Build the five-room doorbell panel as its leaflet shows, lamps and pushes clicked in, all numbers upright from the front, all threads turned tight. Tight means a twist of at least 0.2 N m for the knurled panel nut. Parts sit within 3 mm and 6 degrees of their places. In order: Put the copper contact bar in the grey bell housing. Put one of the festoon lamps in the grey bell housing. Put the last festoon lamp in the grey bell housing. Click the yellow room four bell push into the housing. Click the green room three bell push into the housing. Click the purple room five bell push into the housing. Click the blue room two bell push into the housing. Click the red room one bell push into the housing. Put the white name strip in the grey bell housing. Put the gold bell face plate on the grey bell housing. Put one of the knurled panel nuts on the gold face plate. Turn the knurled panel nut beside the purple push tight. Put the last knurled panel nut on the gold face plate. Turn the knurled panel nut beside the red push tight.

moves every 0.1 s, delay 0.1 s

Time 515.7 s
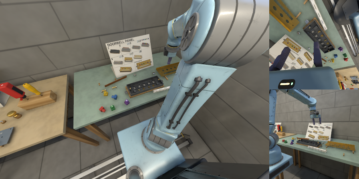C552 R555591374510599508493509401072e536517293

hold
B500496500
B500487500
B500475500
B500463500
B500453500
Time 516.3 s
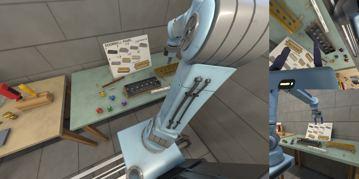C552 R555591374511599508493509401072e537517293

B500446499
B500442499
B500441500
B500441500
B500444499
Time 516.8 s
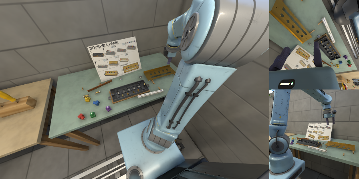C552 R555591374510599508493509401072e533517291

B501450499
B501459500
B499470500
B499482500
B501493500
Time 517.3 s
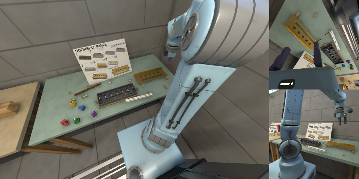C552 R555591374510599508493509401072e535517293

hold
hold
hold
hold
R493502500500503499460
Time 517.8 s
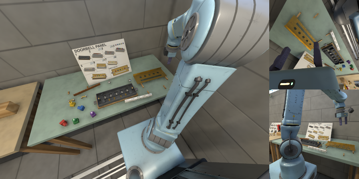C552 R555591374510599508493509401072e536517293

R484503500499507498460
R470506500499513497460
R458510500498519495460
R449512500497524494466
R444513501496526494500
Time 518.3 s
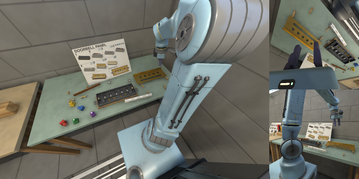C552 R537595374519598501465508407024e534518297

R442513500495526494500
R442513499495526495500
R441514499495527495500
R441513499494527496500
R441513500493526497500
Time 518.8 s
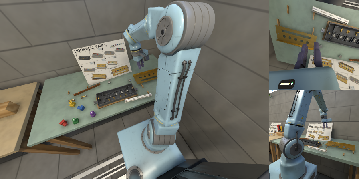C552 R508601374525595482428506431018e528522312

R440513499493527497500
R441513499493527498500
R440513499493527499500
R440513500492526500500
R438513500492526501500
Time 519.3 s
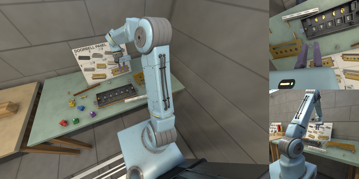C552 R474608373515590459404505474018e515533331

R438513501492527501500
R438513501493527502500
R438513501493527503500
R438512501493527504500
R439512503494527505500
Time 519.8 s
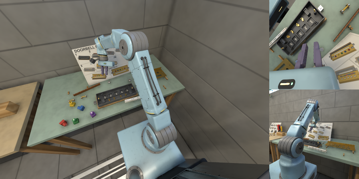C552 R440616373489583445403503524018e499546342

R437512503494527505500e480520508
R438511503495527506500
R439511504495527506500
R443510505496525506500
R449510506497522506500
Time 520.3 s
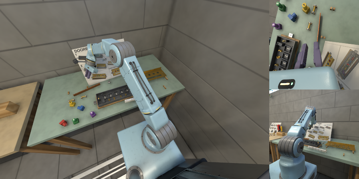C552 R405622373456575450426502568018e486557346

R465506505499517505500
R478503503500511504500
R491501503
R498500503501502501500
hold
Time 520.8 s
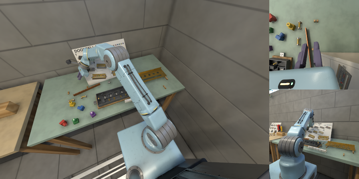C552 R391625374442571459442500582018e479562344

hold
hold
R501504498
R503509496
R505517493499501500500
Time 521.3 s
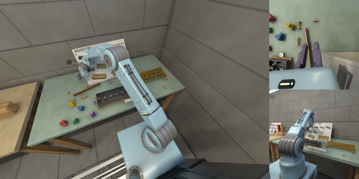C552 R392627374442571460443499582018e480561344

R507524489
R508528488500501500500
R509529489500501500500
R508527492
R507524494
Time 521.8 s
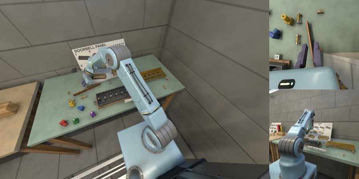C552 R396640368441570460444500583018e481561345

R506521496
R505517498
R504513499
R503508498
R502503499500501500500
